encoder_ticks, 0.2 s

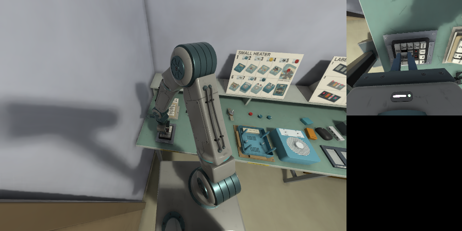R joints -23 35 13 126 -23 21 -27, 391 220 66, 1 -1 -100, 99 -14 1, 17. Torso joints 563. Base. Camera -3 151 766, 60 1 -80, 1 -100 0
1789,2445,2196,3483,1790,2289,1737,17,563,0,0,2048

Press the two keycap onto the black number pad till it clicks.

1781,2462,2185,3482,1782,2272,1743,13,563,0,0,2048
